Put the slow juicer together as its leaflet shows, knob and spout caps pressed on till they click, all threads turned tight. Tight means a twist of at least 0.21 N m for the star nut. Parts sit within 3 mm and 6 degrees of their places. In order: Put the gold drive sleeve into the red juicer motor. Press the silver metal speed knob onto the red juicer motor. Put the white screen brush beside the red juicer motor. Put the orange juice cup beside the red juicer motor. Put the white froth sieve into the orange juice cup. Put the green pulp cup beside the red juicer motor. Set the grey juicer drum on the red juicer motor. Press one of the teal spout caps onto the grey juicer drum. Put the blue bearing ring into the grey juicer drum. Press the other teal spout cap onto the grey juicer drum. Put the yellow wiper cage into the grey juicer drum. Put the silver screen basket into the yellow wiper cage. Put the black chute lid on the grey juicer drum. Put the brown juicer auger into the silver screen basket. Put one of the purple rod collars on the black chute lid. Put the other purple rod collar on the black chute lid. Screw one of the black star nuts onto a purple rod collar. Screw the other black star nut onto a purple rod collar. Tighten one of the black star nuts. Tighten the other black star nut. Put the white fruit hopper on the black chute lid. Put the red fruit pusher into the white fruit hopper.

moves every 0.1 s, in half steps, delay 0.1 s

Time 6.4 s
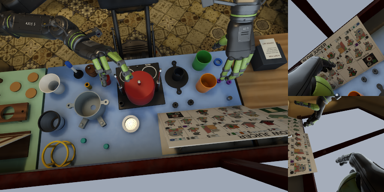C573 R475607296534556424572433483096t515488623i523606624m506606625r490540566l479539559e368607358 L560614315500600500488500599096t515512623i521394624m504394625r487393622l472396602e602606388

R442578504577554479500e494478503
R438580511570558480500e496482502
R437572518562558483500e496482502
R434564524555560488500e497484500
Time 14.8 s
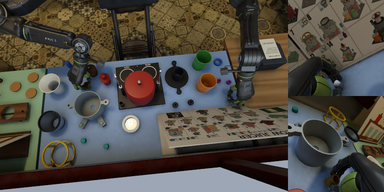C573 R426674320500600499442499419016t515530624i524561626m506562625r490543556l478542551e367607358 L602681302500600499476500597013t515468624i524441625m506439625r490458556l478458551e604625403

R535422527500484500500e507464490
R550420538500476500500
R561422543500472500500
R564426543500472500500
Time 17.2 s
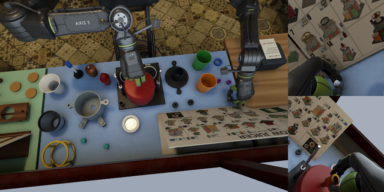C573 R493637312501600496525496403016t515530624i524561625m506561625r490543556l478542551e408589337 L602681302500600499476500597013t515468624i524441625m506439625r490458556l478458551e604625403

R497506500501500499500
R497508500
R497508500
R496508502
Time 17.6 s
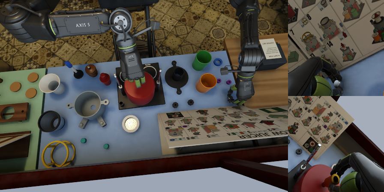C573 R493639312501600497525497403016t515530624i524561625m506561625r490543556l478542551e407590337 L602681302500600499476500597013t515468624i524441625m506439625r490458556l478458551e604625403

R497508503
R499510501
R499510501
R499510501
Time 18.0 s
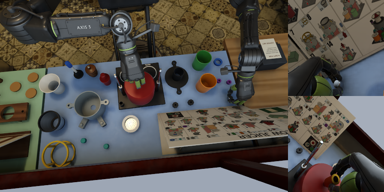C573 R493642312501600497525497403016t515530624i524561625m506561625r490543556l478542551e407592337 L602681302500600499476500597013t515468624i524441625m506439625r490458556l478458551e604625403

R497508503 Lt503485496m499508496r499499499
R497508503
R497508500
R497508500
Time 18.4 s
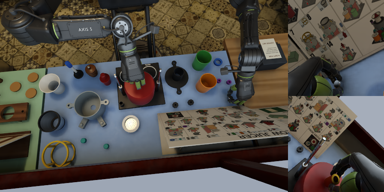C573 R493644312501600497525497403016t515530624i524561625m506561625r490543556l478542551e407593337 L602681302500600499476500597013t516468624i524442625m506439625r490457556l478458551e604625403

R499508501
hold
hold
hold
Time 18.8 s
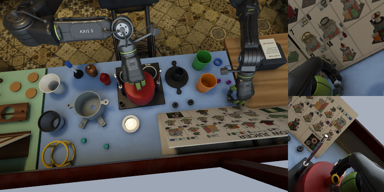C573 R493646312501600497525497403016t515530624i524561625m506561625r490543556l478542551e407595336 L602681302500600499476500597013t516468624i524442625m506440624r490457556l478458551e604625403

hold
Lt501484495i498509497
R496496502
hold
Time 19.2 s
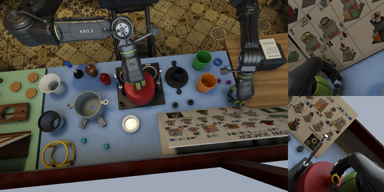C573 R493646312501600497525497403016t515530624i524561625m506561625r490543556l478542551e407595336 L602681302500600499476500597013t516468624i524442625m506440624r490457556l478458551e604625403

hold
Rt502515496m500492497 L499484501
R499498501501498499500t501507499i499496499m500496499 L494470503
Rt500499500i500501500m500501500 L482448508
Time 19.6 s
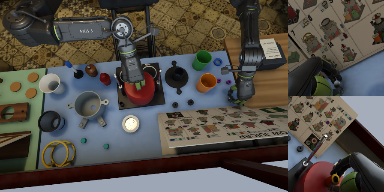C573 R493645312501600497526497403017t515530624i524561625m506561625r490543556l478542551e407595336 L602679302500600499476501597013t515468624i524442625m506439624r490457556l478458551e604625403

R497496503t500498500i500503500m500503500 L468432514
R497484503t500496500i500505500m500505500e501484501 L448424520
R496466502499502499500t500490500i500512500m500512500r500499502l500499501 L430428528
R492442503i500510500m500510500r500498506l501498505 L422428531
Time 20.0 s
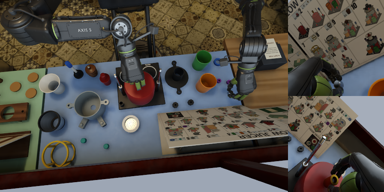C573 R492643312502600498526497403024t515526624i524565626m506565625r490543556l478542551e407593337 L594665306500600499476501597013t515468624i524442625m506439624r490457556l478458551e606621405

R482424508500498500500t500495500m500506500r500499505l500499504 L420430530e503480494
R461416513500490503500r500499503l501498504 L420434530
R441416519501484501500t500501500r501498504l501498503 L418440533
R429420524500482500500l501499503 L411458535
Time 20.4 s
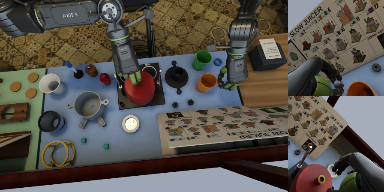C573 R487627314501600497530497405039t515520624i524574626m506573626r490541561l478540556e402586339 L577651312500600499476501597013t515468624i524442625m506439624r490457556l478458551e607617404

R425426526500480500500r500499503 L404476536
R420444527501480501500r500500502 L401488536t500484495m501506498
R415462527501480501500l500500502 L401494539
R406486530501480501500r500501501e408516562 L401496539
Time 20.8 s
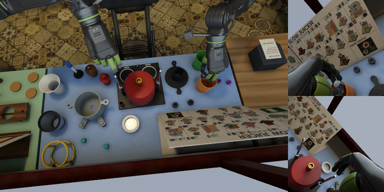C573 R470614319502600497544497410039t515520624i524574626m506573626r490539565l479539558e385582347 L557646320500600499476501597013t515468624i524442625m506439625r490457556l478458551e605618398

R399504532501482501500r500501501e404526574 L398496539e468514443
R397514535501482501500 L398496539499500501500e456514435
R398516534501480501500 L400496538t503484495m499508497e452512431
R398516534501480501500 L400496538e448492424
